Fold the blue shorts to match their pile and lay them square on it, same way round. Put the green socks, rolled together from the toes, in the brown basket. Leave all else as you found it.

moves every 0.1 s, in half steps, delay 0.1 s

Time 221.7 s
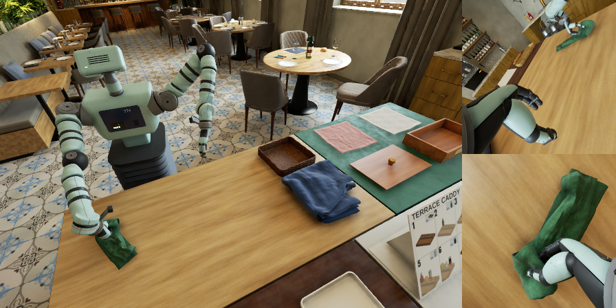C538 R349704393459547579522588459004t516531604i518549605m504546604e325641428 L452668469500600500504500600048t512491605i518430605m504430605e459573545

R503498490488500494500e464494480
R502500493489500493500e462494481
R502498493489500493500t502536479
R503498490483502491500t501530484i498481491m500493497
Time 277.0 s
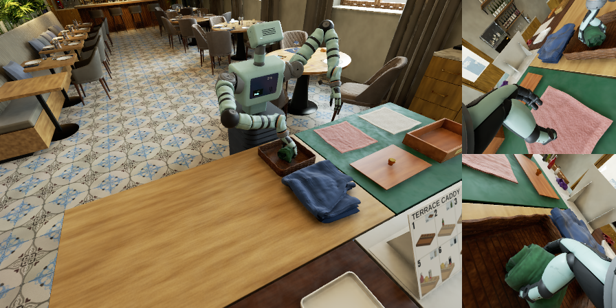C538 R564705505491599509572513431063t512502604i518577605m503577605e485635489 L641668567500600500487500599048t512491605i518430605m504430605e634573643

R498496501499500498500t500498500i500502500m500502500
R498496501497500500500t501494500i500506500m500507500
R499496498t501498500i500502500m500503500
R500484500498500497500t500493499i500506499m500507500
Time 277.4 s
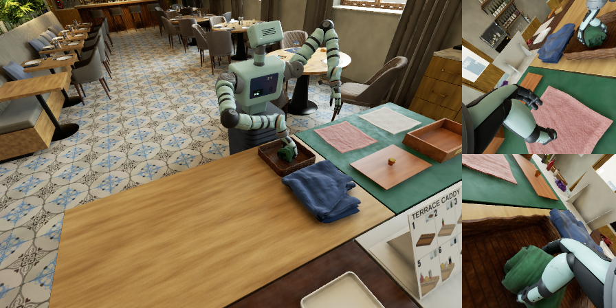C538 R564704504492599508572511431072t512497604i518582606m503581605e485635489 L641668567500600500487500599048t512491605i518430605m504430605e634573643

R500470500t500498500i500502500m500502500
R497464500498500497500t500495499i500505499m500505500
R497460500498500497500t500499500i500501500m500501500
R498456501498502497500t500498499i500502499m500503500
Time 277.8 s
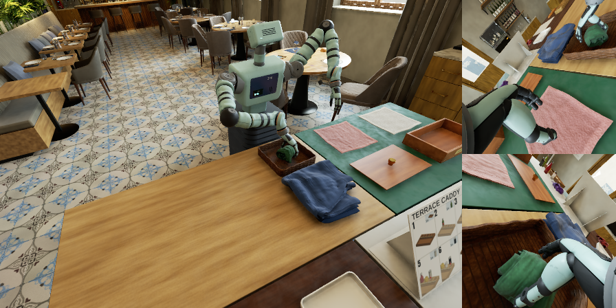C538 R564699504494600506572508431081t513491604i518588605m503588605e484631488 L641668567500600500487500599048t512491605i518430605m504430605e634573643

R498454501498504497500e503466498
R497452502498506497500
R495450504498506497500t500499500
R495450504496506498500
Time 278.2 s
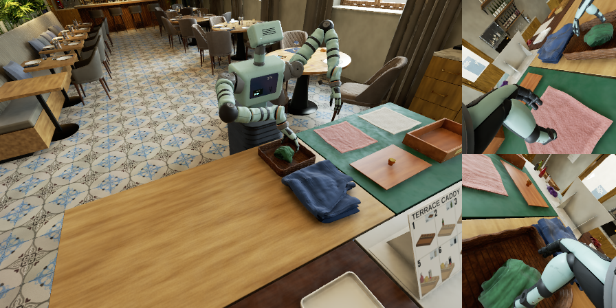C538 R564690504496600504570506429081t513490603i518586605m503589605e484626488 L641668567500600500487500599048t512491605i518430605m504430605e635573643

R496450501496508498500
R493450501496510498500
R492450499496512498500
R488452497495514496500
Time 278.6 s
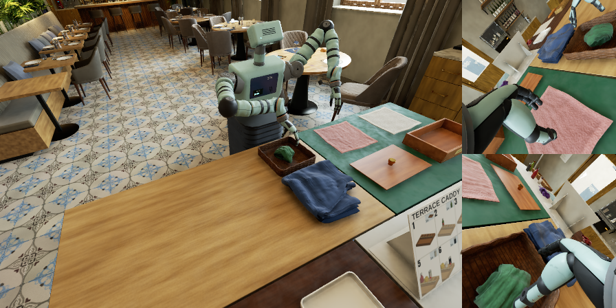C538 R564678504499600501565502424081t513489603i518586605m503589605e484616488 L641668567500600500487500599048t512491605i518430605m504430605e635573643

R484452495495514496500
R481454495495512496500
R479456493495512496500
R478456492496512498500
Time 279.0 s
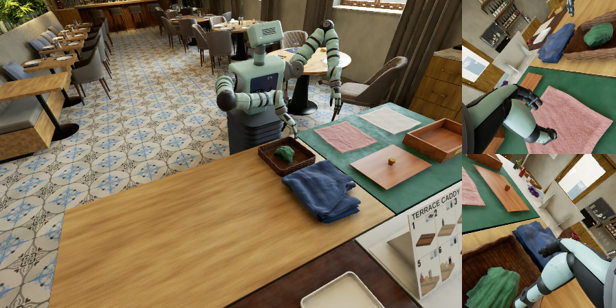C538 R561670503501600498558497418081t513490603i518586605m503589605e482610488 L641668567500600500487500599048t512491605i518430605m504430605e635573643

R475458491496510498500
R474462490496510498500
R475464491498510497500
R477468490498510497500
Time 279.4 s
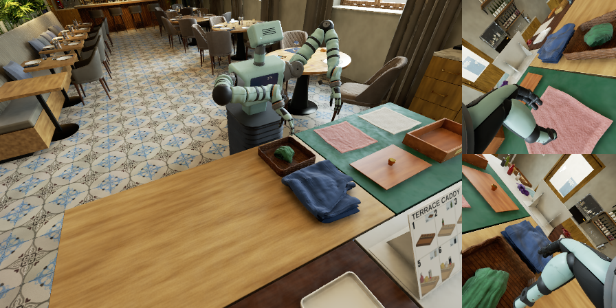C538 R556660500503600494550493414081t513490603i518586605m503589605e476602490 L641668567500600500487500599048t512491605i518430605m504430605e635573643

R480472490496508498500
R486482495497504500500
hold
hold
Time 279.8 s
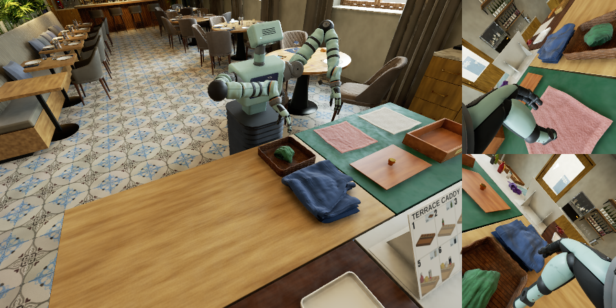C538 R553656499504600492546491412081t513490603i518586605m503589605e474599490 L641668567500600500487500599048t512491605i518430605m504430605e635573643

hold
hold
hold
hold
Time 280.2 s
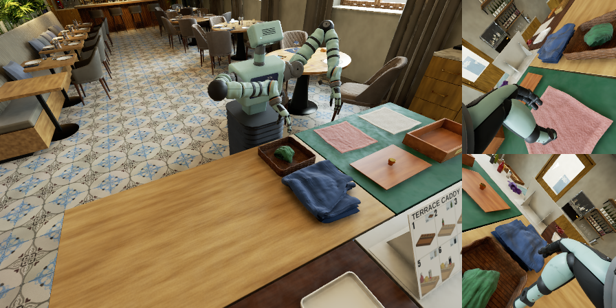C538 R553656498504600492546491411081t513490603i518586605m503589605e474599490 L641668567500600500487500599048t512491605i518430605m504430605e635573643

hold
hold
hold
hold
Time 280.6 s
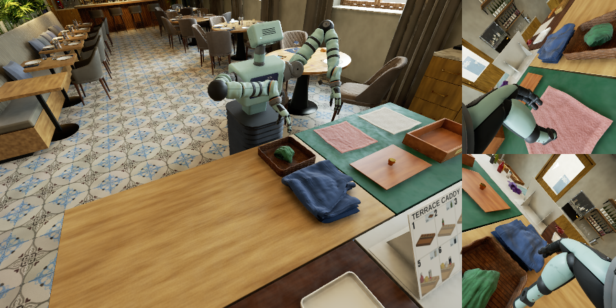C538 R553656499504600492546491411081t513490603i518586605m503589605e474599490 L641668567500600500487500599048t512491605i518430605m504430605e635573643

done
